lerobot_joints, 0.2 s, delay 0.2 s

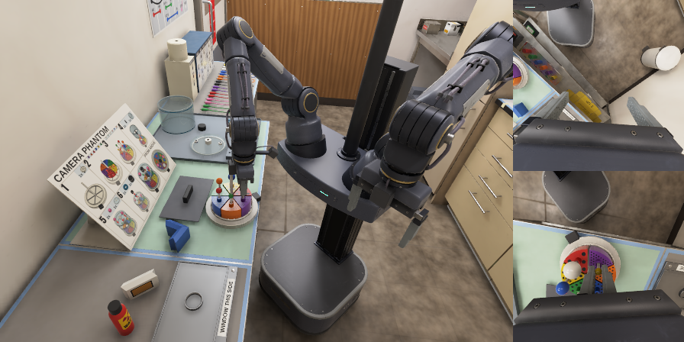R joints 5 41 34 107 -48 59 88, 423 -81 114, 0 0 -100, 51 86 0, 11. L joints -17 5 -23 94 -18 80 -3, 397 324 307, 0 0 -100, 0 100 0, 110. Torso joints 575. Base. Camera 854 459 758, -52 -58 -63, -76 64 4
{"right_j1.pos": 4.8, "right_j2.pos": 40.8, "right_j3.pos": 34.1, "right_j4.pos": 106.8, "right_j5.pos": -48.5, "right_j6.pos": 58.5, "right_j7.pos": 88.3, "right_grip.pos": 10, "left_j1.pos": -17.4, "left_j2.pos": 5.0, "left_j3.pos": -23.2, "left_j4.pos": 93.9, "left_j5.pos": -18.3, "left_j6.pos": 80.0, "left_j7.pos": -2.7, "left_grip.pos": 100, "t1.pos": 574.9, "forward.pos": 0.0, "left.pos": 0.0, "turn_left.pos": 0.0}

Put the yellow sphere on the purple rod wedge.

{"right_j1.pos": 4.7, "right_j2.pos": 41.4, "right_j3.pos": 33.5, "right_j4.pos": 107.0, "right_j5.pos": -49.1, "right_j6.pos": 57.8, "right_j7.pos": 88.6, "right_grip.pos": 24, "left_j1.pos": -17.4, "left_j2.pos": 5.2, "left_j3.pos": -23.2, "left_j4.pos": 93.6, "left_j5.pos": -18.2, "left_j6.pos": 80.1, "left_j7.pos": -2.7, "left_grip.pos": 100, "t1.pos": 574.4, "forward.pos": 0.0, "left.pos": 0.0, "turn_left.pos": 0.0}
